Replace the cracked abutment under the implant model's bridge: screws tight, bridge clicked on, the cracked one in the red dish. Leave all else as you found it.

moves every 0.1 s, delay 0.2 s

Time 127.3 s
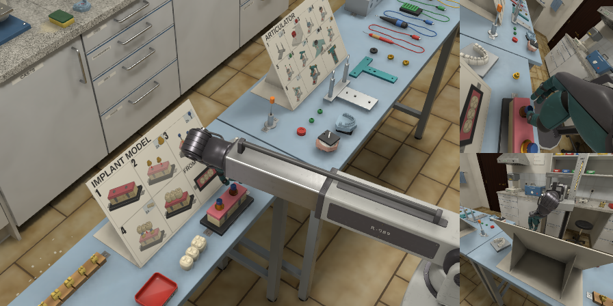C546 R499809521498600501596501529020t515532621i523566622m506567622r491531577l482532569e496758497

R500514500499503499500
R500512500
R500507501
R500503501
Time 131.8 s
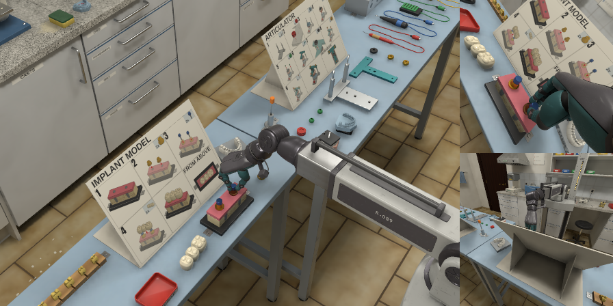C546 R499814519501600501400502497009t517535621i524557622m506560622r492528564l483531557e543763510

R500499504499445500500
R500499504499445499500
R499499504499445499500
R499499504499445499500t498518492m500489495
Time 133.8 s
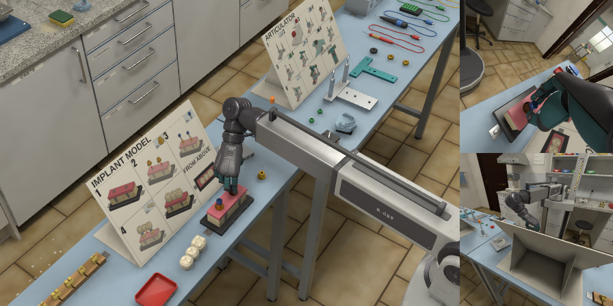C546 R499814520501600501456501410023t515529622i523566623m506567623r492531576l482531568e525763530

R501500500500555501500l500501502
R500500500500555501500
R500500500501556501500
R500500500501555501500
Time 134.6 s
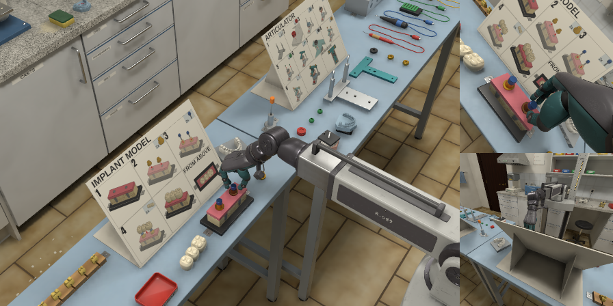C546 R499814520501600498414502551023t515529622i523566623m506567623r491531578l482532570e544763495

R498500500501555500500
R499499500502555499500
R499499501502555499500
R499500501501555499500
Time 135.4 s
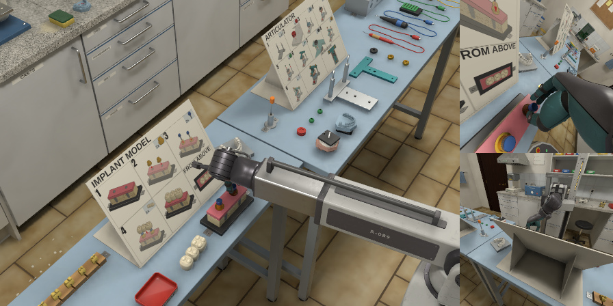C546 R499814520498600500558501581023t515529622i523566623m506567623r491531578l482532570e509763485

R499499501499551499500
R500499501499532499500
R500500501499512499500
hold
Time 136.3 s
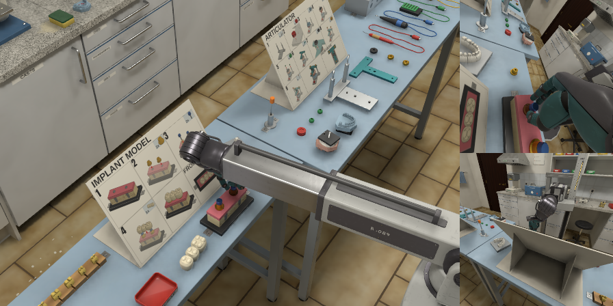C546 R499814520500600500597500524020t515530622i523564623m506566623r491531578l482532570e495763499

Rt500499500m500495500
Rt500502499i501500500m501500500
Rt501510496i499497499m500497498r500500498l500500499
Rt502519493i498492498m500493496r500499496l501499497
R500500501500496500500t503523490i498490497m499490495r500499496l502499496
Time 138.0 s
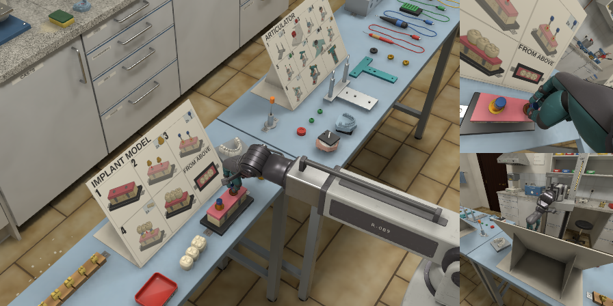C546 R499814520502600499438502578008t517535622i524557622m505559622r492528566l483531557e538763488

R501499504500446501500t497520491i498490497r500501497l501500500
R501499504500445501500
R501499504499445501500
R500499504499445501500
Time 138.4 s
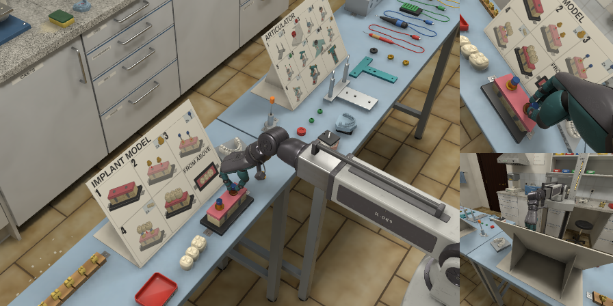C546 R499814519502600501400502507008t517536621i524558622m505560622r492529564l483531556e544763505

R500499504499445501500t496519492
R499499504499445500500
R499499504499445500500
R499499504499445500500
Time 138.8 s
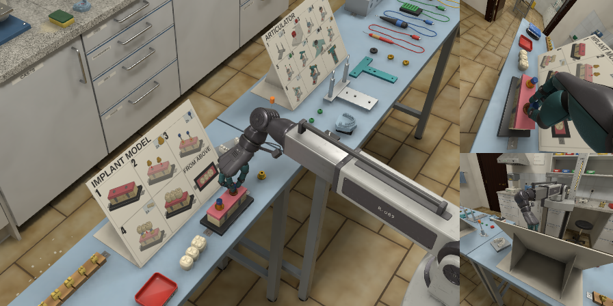C546 R499814520500600501427501431008t517536621i524558622m505560623r492529564l483531556e534763524

R499499503499445499500m500489495
R498499502500449499500t497513494i498492497m500491496r500500499
R498499502499468499500t500505498i499498499m500496498
R498499501499489499500t501500500i500501500m500499500r499500500l499500500
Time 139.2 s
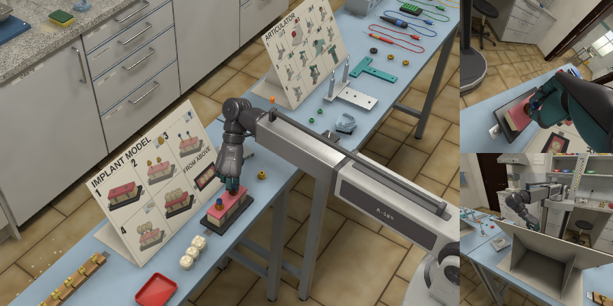C546 R499814520499600501499501400008t515536621i524558622m505561623r492529564l483531556e515763532

Rt500499500m500501500r499500500l499500500
Ri500501500r500500499l501500500
Rt500499500m500501500r501500500l501500500
R500499501t500497500i500502501m500503500
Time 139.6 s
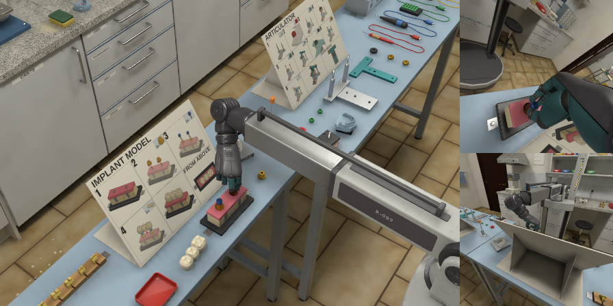C546 R499814520500600500509500400012t516534622i525561622m505563623r492529564l483531556e512763532

Rt499494500i499507501m500505500r500500503l500500502
Ri499507501m501504500r499500503l500500508
Ri499504500m501501500r499501509l500499508
R500500501500503500500i500500499l500501509
R500500501500523500500r500501504l500501504
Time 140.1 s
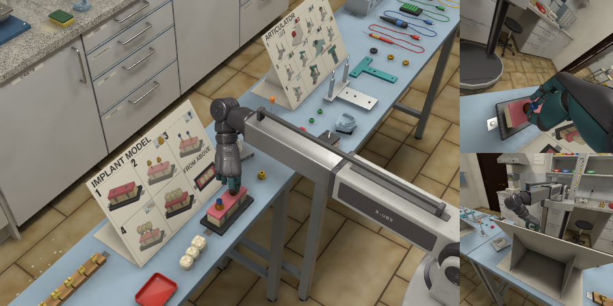C546 R499814520500600500509500400024t515529622i524567624m506567623r492529568l483531560e511763532

R500500500500543500500i500499500r500501503l500501503
R501500500500553500500r500501503l500501502
R501500500500555501500r499501503l500501502
R500500500500555501500l500501502
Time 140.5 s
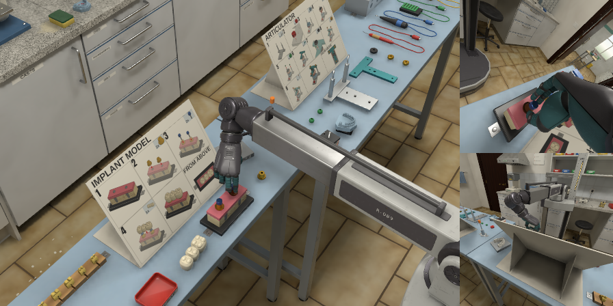C546 R499814520501600501466501406023t515528622i524567623m506567623r492530575l482531566e525763530

R500500500500555501500l500501503
R500500500500555501500
R500500500501555501500
R500500500501555501500
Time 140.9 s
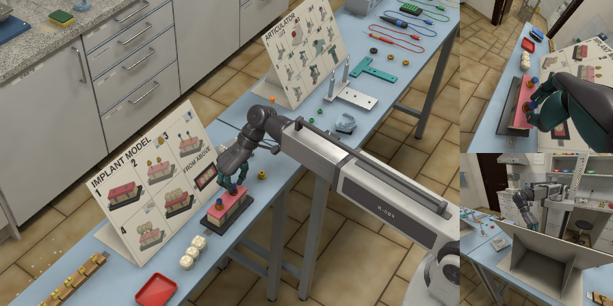C546 R499814520501600500408501461023t515528622i524566623m506567623r491531578l482532569e541763515

R500500500501555501500l500500501
R500500500501555500500
R499500500501555500500
R498499500501555500500
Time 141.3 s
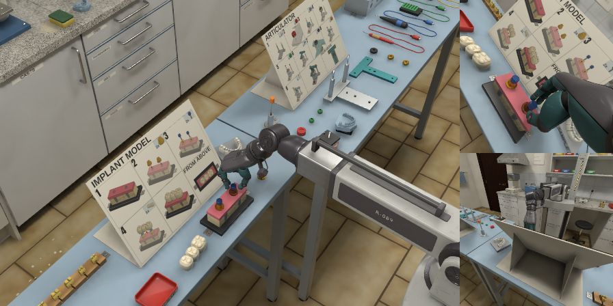C546 R499814520501600499409502542023t515528622i524566623m506567623r491531578l482532570e544763495

R498499500502555500500
R499500501502555499500
R499500501501555499500
R499500501501555499500
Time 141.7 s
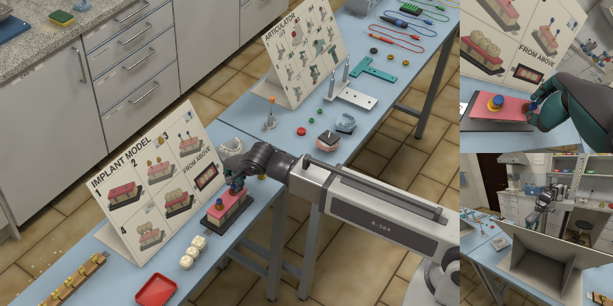C546 R499814520500600499470501595023t515528622i524566623m506567623r491531578l482532570e530763483

R499500501500555499500
R499500501500555499500
R499499500500555498500
R499499500499555498500
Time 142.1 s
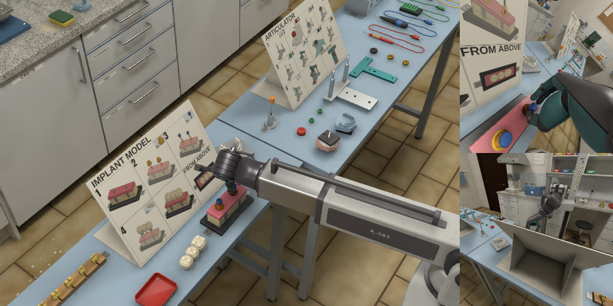C546 R499814520498600499550501587023t515528622i524566623m506567623r491531578l482532570e509763486

R500500501499551499500
R500500502499532499500
hold
hold
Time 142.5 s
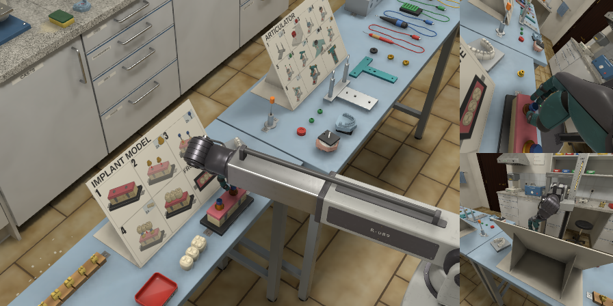C546 R499814520499600501596501529023t515528622i524566623m506567623r491531578l482532570e495763498

Rt500501500i500498500m500498500
Rt500504500i500494499m500494499
hold
Rt500504500i500496499m500495500
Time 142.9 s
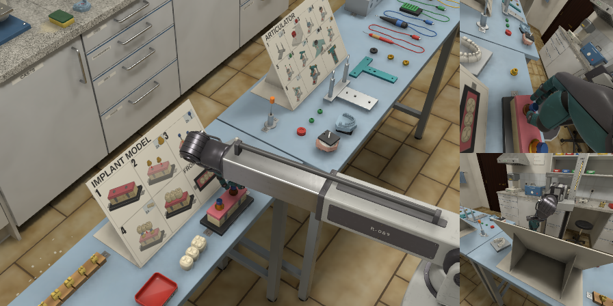C546 R499814520500600500597500525019t515530622i524564623m506564623r491531578l482532570e495763499

Rt500501500m500496500
Rt500499500m500498500
Rm500501500
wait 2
Rt500506499i500503501m500497499
Rt501514496i499498500m500492497r500499496l501499498
Rt502521492i499493498m499489495l501499496
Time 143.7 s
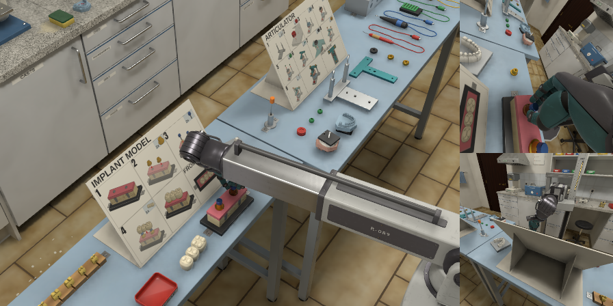C546 R499814520500600500597500525015t515531622i524560622m506561623r491531578l482532570e495763499

R500500501500497500500t502521491i499492497m499489495r501499496l502499496
R501500501500478500500t502521491i499493498m499487495r501499496l502500496
R501500500500457500500r500499496l501500496
R501499500500447500500r500499496l501499496
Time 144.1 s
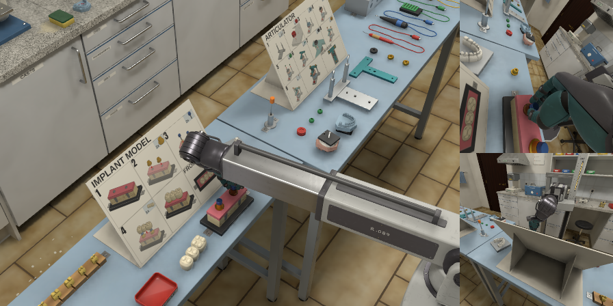C546 R499814520500600500595500531009t516535621i523558621m505560623r492530575l483531566e497763496

R501500501501445500500t499520492r500499496l500499496
R501500501501445501500t497520491r500499496l500500496
R501500501500445501500m501490495r500499496
R501500502500445501500t496520491r500499496l500500498
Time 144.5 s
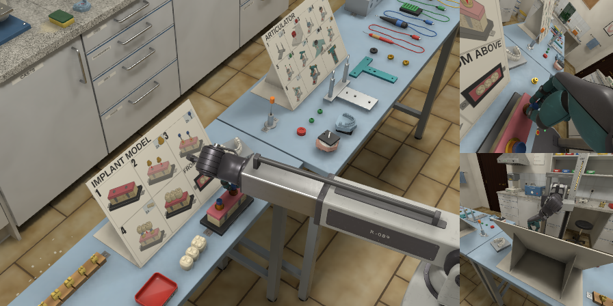C546 R499814520501600499545501589008t519535621i523558622m505557622r492529570l484530560e514763483

R502500502501445501500r500500496
R502500502501445501500
R501500502500445501500
R501500503500445501500t495520492r500500497
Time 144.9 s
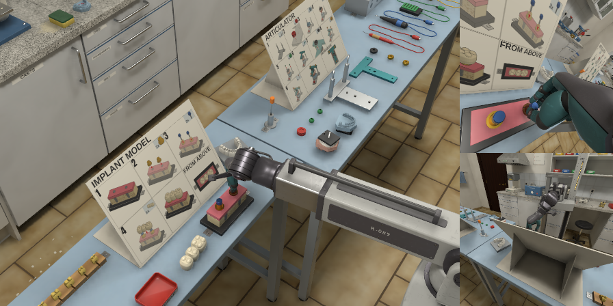C546 R499814520501600499465501594008t519535621i523558622m506558623r492528566l483530557e535763485

R502500503500446501500
R501499503500446501500
R501499504499445501500
R501500504499445501500t494519492l501501500
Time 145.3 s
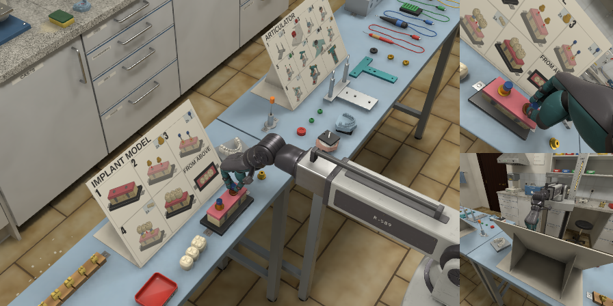C546 R499814520502600500407502538008t519535621i523559622m506559623r492528565l483530557e544762500

R500499504499445501500
R500499504499445501500
R500499503499445500500
R500499503499445499500t493518492m499487494l500500501
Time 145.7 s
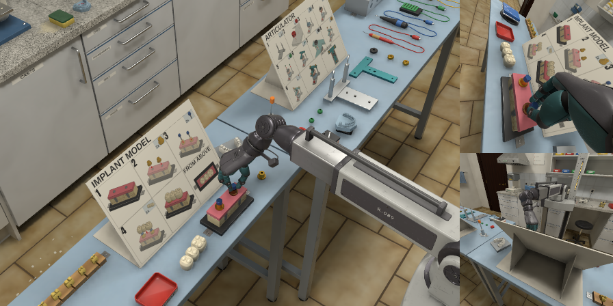C546 R499814520501600502410501457009t518536621i524559622m507560623r492528564l483531556e538763520

R499499503499445499500
R499499503499445499500
R499499503499449499500
R498499502499468499500
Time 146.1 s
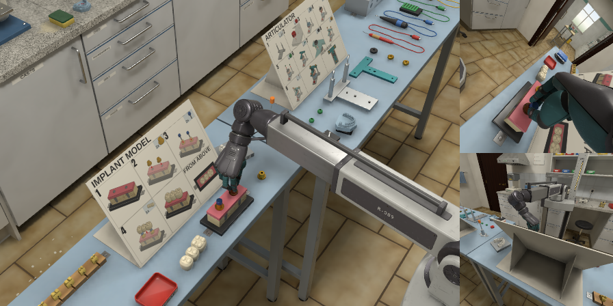C546 R499814520500600502470501404009t515536621i523559622m506561624r492528564l483531556e519762531

R498499502499489499500t498517492m499484492
hold
hold
Rt499509497i499496499m499492497r500500499
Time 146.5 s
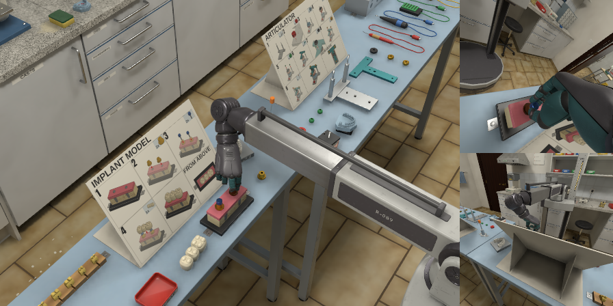C546 R499814520500600500509500400009t515536621i523559622m507561624r492528564l483531556e512763532

Rt500501500i500501500m500500501r500500501
Rt500499500m500501500r499500500
Rr500500499
Rt499499500i499500500m500500499r500500499
Ri500501500m500501500
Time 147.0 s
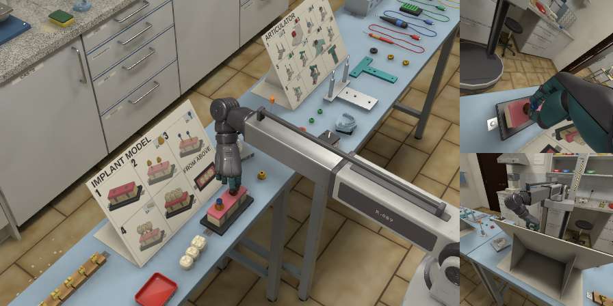C546 R499814520500600500509500400013t515534622i524561622m507563624r492528565l483531557e511763532

Rt500495500i500504500m500504500r500500501
Ri500506500m500505499r500501505l499501504
Ri500506500m500502499l500500506
Rt500498500i500503500r499503507l500500510
R501500500500512500500i500499500r499502508l500501507
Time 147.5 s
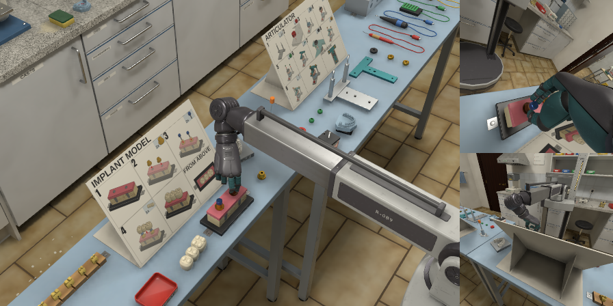C546 R499814520500600500509500400023t515530622i524567623m507568623r492529568l482531560e511762532

R501500500500534500500m500499500r499501507
R501500501500549500500l500501502
R500500500500554501500l500500504
R500500500500555501500
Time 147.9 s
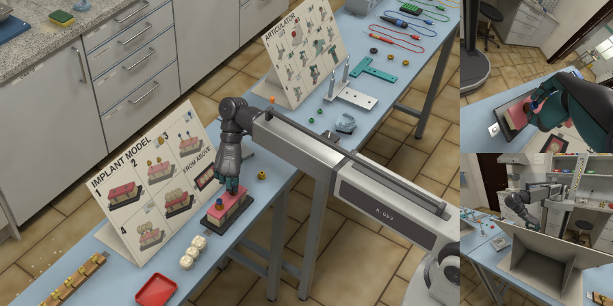C546 R499814520501600500466501406023t514529622i524567623m507567623r491531577l482532567e522762531

R500500500500555501500r500501500l500500502
R500500500500555501500
R501500500500555501500
R501500500501555501500
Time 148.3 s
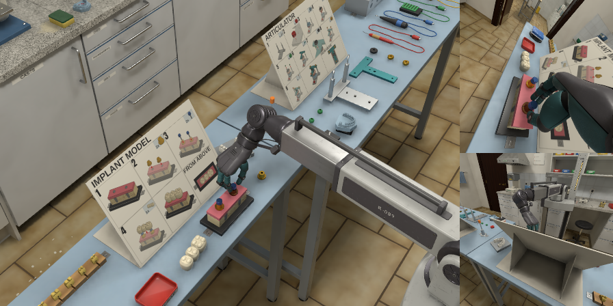C546 R499814520501600500408501461023t514529622i524567623m507567623r491532578l482532570e540763518

R500500500501555500500
R499500500501555500500
R499500500501555500500
R499500500502555500500
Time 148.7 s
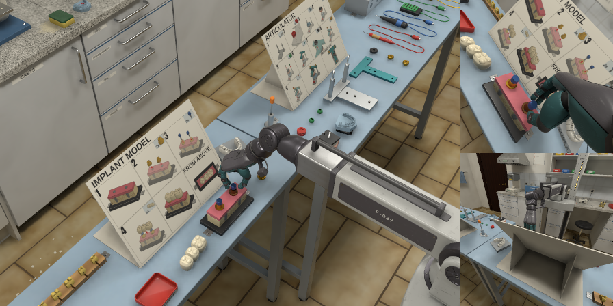C546 R499814520501600498409502542023t514529622i524567623m507567623r491532578l482532570e544763498

R499499500502555500500
R499499500501555500500
R499500501501555499500
R499500501501555499500
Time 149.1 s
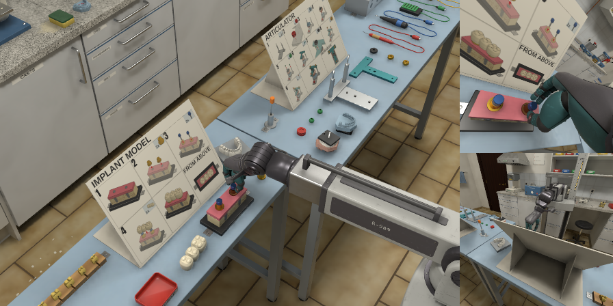C546 R499814520500600498469502595023t514529622i524567623m507567623r491532578l482532570e533762484

R499500501501556499500
R499500501500556498500
R499500501500555498500
R499499501500554499500
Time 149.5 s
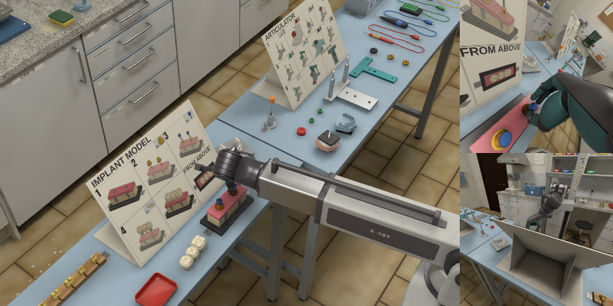C546 R499814520499600499550501587023t514529622i524567623m507567623r491532578l482532570e511763485

R499499501499555499500
R499500501499543498500
R500500501499520498500
R501500501499505499500
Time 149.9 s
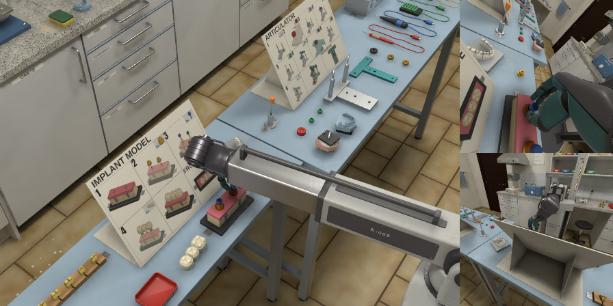C546 R499814520499600501596501529023t514529622i524567623m507567623r491532578l482532570e496763498

hold
Rt501503501i500499501m500496500
Rt501504501i500497501m500494500
Rt500505500i500495500m500494500
